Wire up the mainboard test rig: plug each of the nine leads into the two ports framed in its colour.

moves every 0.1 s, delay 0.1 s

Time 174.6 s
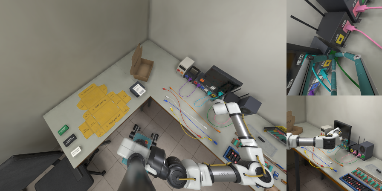C568 R678719327555567549450574455003t500496696i510502698m491503699e636647204

R498501478500492500500
R500502474500489500500e497505464
R501503471501487500500
R500503471501486500500
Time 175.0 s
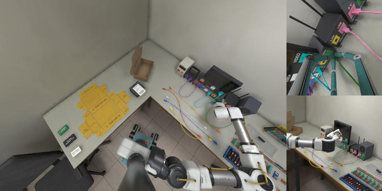C568 R678720321551567554454574451003t500496696i510502698m490503699e635649193

R500505473501486499500
R499507476501486499500
R498509480502488499500
R497510484502490499500
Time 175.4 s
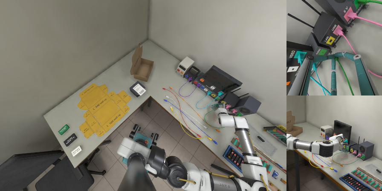C568 R677723313542567562463575445003t500496696i510502698m490503699e633652182

R496511487502492499500
R496510489502493499500
R496508491501495499500
R496507492501496499500t500504499i485495495
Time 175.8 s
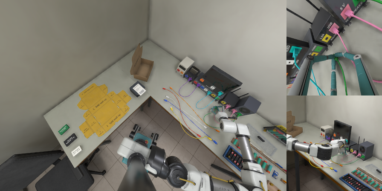C568 R676727310536565567469576443003t500496696i510502698m490503699e631654177

Rt500500501i489497497m510497496
Rt500493502i498503499m501502499
Rt500488503i504506501m495506501
Rt500488503i505507501m495507501
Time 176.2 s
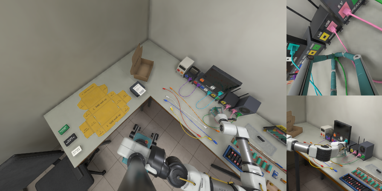C568 R676728308535564568471577443008t500491698i511503698m489503699e631654176

Rt500494501i505506501m496506501
hold
Ri503504501
Ri503504501m497504501
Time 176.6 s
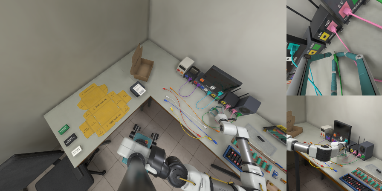C568 R676728308535564568471577443020t500482700i514508699m486507699e631654176

R498500499
hold
Ri503504502
R498499499m498504501
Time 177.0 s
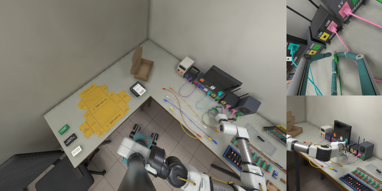C568 R676728308535564568471577443021t500482699i515508699m485508699e631654176

R498495499
R497490498t500501500i500502501m500502501
R492483488
R486478480m501499500
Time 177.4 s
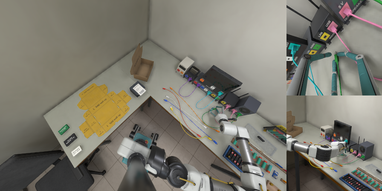C568 R676727308535564568471577443024t500483699i516510700m484510700e630654174

R486481480i499499499m501498499
Ri499498499
hold
Rm501500500
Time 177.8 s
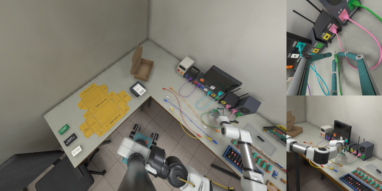C568 R672722303535564568471577443022t500483699i515509700m485508699e628655168

hold
hold
hold
R500502503i499500500
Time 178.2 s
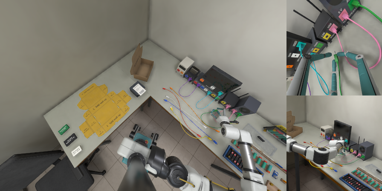C568 R672722303535564568471577443022t500483699i515508700m485508700e628655168

R501506506
R502510508
R502510509
R503509508
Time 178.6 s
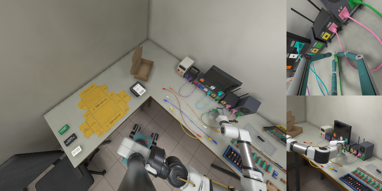C568 R673725305535564568471577443022t500483699i515509700m485509700e629654171

R502508508
R501507507
R501506505t500497500i502501500m498501500
R500503503t500494500i505503500m496503500
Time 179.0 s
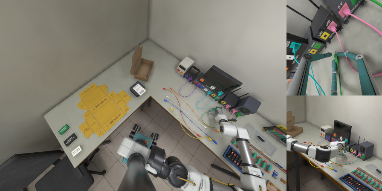C568 R675727307535564568471577443023t500483699i515509700m484509700e630654174

hold
Ri505503500m497502500
Ri504503500m497502500
Ri504503500m497503500
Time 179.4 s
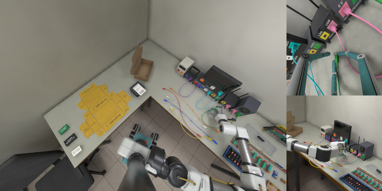C568 R675728308535564568471577443030t500477700i519510699m482510699e631654175

R498499500499501500500i504504501m497503501
R496494501499506501500
R495488501498512501500m497503501
R492485500498518501500i502503501m498503501
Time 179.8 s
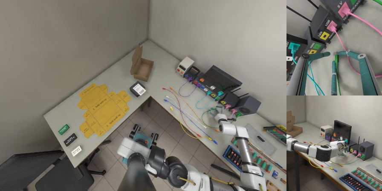C568 R674727308538565566467576444035t500477700i522512699m479512700e631654176

R490483498498522501500i500502501m501500500
R487486497499524500500i498499500m502499500
R485489496500525499500t500503500m503498500
R483492494501523498500i495496500m503497500e507492523
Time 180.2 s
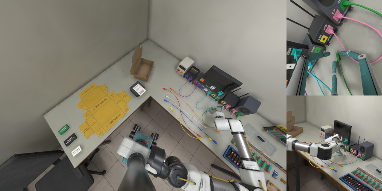C568 R672723306552567553453575452033t500478699i521513700m481512700e633652181

R483494493502520498500t500503499i495497498m504497498
R488495495502514498500t500508498i490494497m510494497
Rt500500501i499499500m500500501
R497497499t500497501
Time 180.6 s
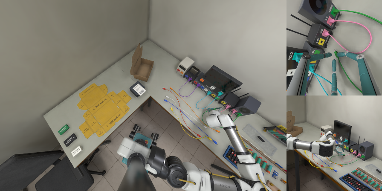C568 R669722304562565544447576463017t500484699i513508698m488507698e634650186

R498498499t500496501m496503501
hold
hold
R494495497500505500500t500502500i498499500m502498500
R489492496500511500500t500506498i493496498m507495498
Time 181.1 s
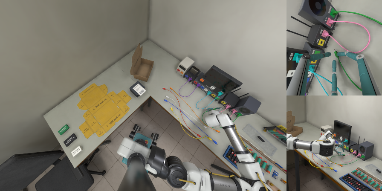C568 R668722303563565543447576464025t500481700i516509699m484510699e634650187

R486492499500517500500t500502500i499499500m501499500
R488496504500520500500t500505498i494497498m505497498
R493501508500517499500t500499501i502502501m498502501
R499504510500512499500t500498501
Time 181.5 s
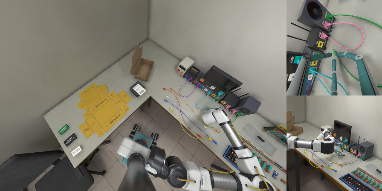C568 R665720303569565532441576474013t500486698i511506698m489506698e636648198

R501504507500507499500
hold
hold
Rm499500500
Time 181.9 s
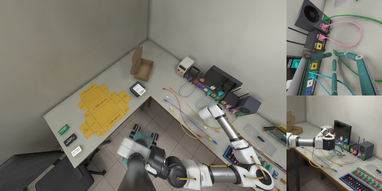C568 R666722304572564526440577479020t500483699i514509699m486508699e636647203

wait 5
R500499499
hold
hold
hold
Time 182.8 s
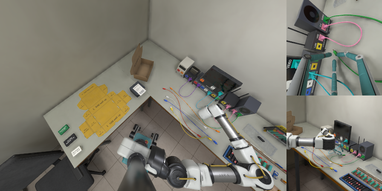C568 R666722304572564526440577479020t500483699i514509699m486508699e636647203

hold
R506500502
R513502504500499500500
R516506505
R513510504
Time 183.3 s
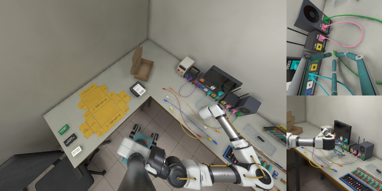C568 R669722305572564526440577478020t500483699i514509699m485508699e636648203

R508512502
R503512501
R501508500
R499504500t500503500i499499500m502499500
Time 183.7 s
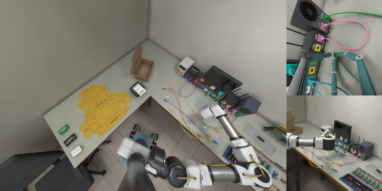C568 R672727306572564526440577478020t500483699i514509699m485508699e636649204

R499501500t500505500i497497500m504498500
R498500500t500505500m504498500
Rt500503500i496498500m504498500
Rt500503499i496498499m504498499
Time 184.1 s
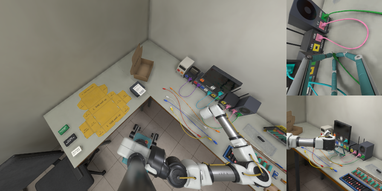C568 R672728306572564526440577478012t500489699i512506699m489507699e636649205

R499499499t500507497i490495496m510495496
Rt500510497i486493495m513493495
R499498499t500507498m513494495
R499496500t500505498m513494495
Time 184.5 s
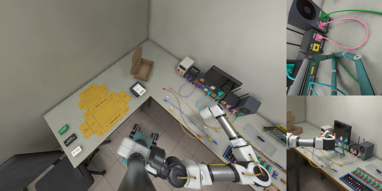C568 R672728306572564526440577478004t500495697i510503699m490504699e636649205

R498493500t500504499i488496496m512495496
R498490500t500503500i490497497m510496497
R498487499t500502500
R499485499i491498497m509497497
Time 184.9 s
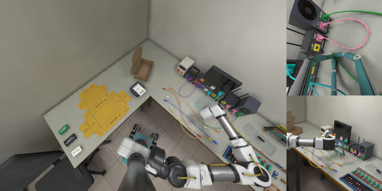C568 R672726306572564526440577478005t500495698i510503699m490504699e636649204

R499482499t500501500i493498498m507498498
R499481500499500500500t500499500i494499499m506499499
R499485500i495500499m505499499
Rt500499500i496500499m504499499
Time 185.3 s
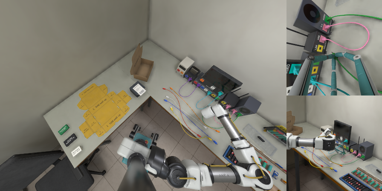C568 R672721306572564526440577478006t500494698i511504700m489504700e636648203

Rt500499501m504500499
Ri497500499
Rm503500499
Rt500499500i497501499
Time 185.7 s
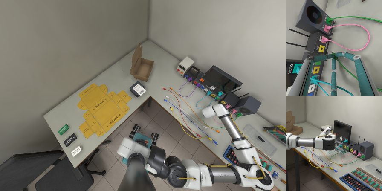C568 R672720306572565526439576478007t500493699i511504700m489504700e636648203

R502499501500496500500
R507500503500490502500e499500485
R511501505499483502500t500497501i497500500m502501500
R511501507499479502500m503501500
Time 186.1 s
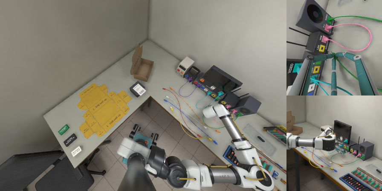C568 R674720307570565530440576474008t500492699i511505700m489505700e636647199

R507500506500483501500t500498500
Ri496500499m504499499
hold
Ri495500498m505499498
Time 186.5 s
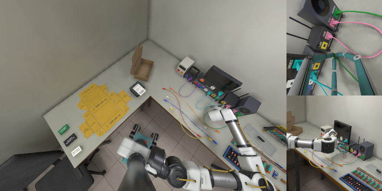C568 R676721310563566541444575464011t500490699i511506700m489506700e635648194

hold
Ri495499498
R497498499m505499498
R493495495i494499498m506499498
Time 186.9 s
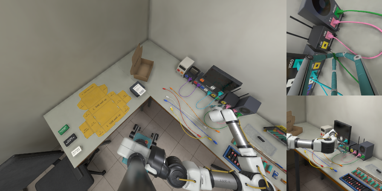C568 R676721310562566541445575463010t500490699i511505700m489506700e635649194

R488492491500499500500
R482488486500498500500i493499498m506498498
R478486482500496500500m507498498
R473483479500495500500
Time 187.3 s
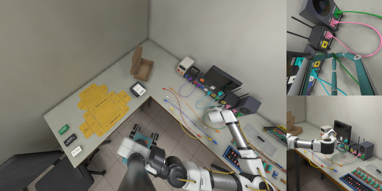C568 R672719307562566542445575463010t500490699i510505700m489505700e635649188

R469481476500494500500
R464478474500493500500i492499498m508498498
R461478474501491499500
R459480483501490499500
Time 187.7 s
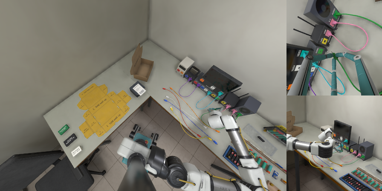C568 R662713300559566547448575459010t500490699i510505700m490505700e632651177

R464485496501490499500m508499498
R484496515501490499500i491499498m509499498
R506507530501491499500
R523514536
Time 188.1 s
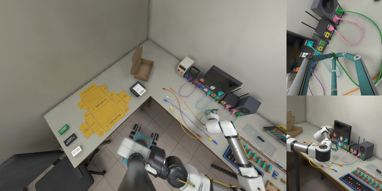C568 R653709300554565554454576454010t500490699i510506700m490505700e631652175

R530516535500496500500i490498497
R530514533m510499497
R528513529e507495528
R525511526501499499500e506493526
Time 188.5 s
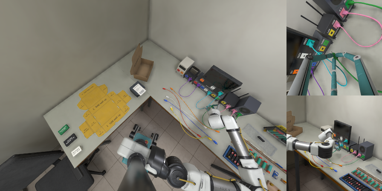C568 R662715312551565556456576452009t500490699i510505700m490505700e634650185

R523510523e504495526
R520508520i489498496m511499496
R517507518
R514506515500500500500
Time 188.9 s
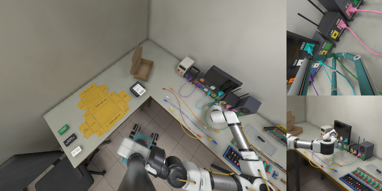C568 R670718320551564557457577452009t500490699i510505700m490505700e635649192

R511504512
R506502507i489498496m512499496
hold
Ri488498496
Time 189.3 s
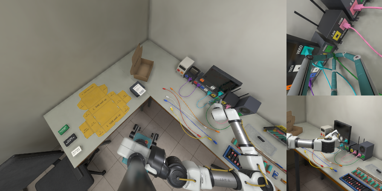C568 R673720323551565557457576452009t500490699i510505700m490505700e636649196

R499498500m512499496
hold
hold
Ri487498496m513498496
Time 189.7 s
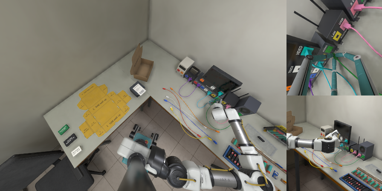C568 R674720324551564557457576452009t500490699i510505700m490506700e636649196

R499498500
R502498503
R504497505
R506497506i486498496
R506498506m514498496
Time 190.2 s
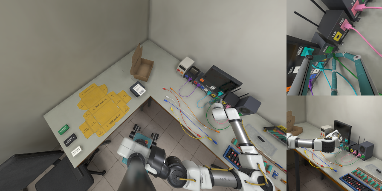C568 R675720325551564557457577452009t500490699i510505700m490506700e636648197

R505498506
R504498505m514497495
hold
Ri485499495
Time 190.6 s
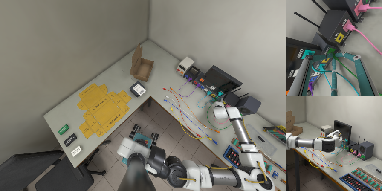C568 R677720326551565557457576452009t500490699i510505700m490506700e636648199

Rm514497495
Ri485498495m515497495
hold
hold
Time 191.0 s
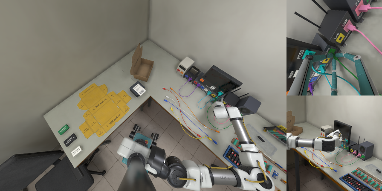C568 R677720327551564557457576452009t500490699i510506700m490506700e636648199

R500499501m515496495
R502498503m516496495
R504498505499500501500
R505497506i484497494
R506497507
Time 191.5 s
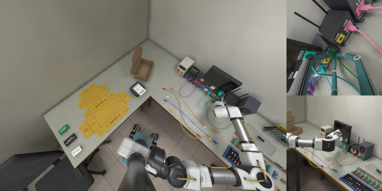C568 R678720328551565556456576452010t500490699i510506700m490507700e636648201

R506497507499501501500m516495494
R507497507i484495495m516494494
R508497508m517492494
R509497508499500500500i485492495
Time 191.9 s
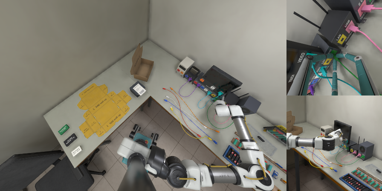C568 R680719329550567555455574451012t500490699i508510699m489510700e637648203

R509497509m518489494
R509498509500500500500i485489494m518488493
Rm518487493
Ri485489494
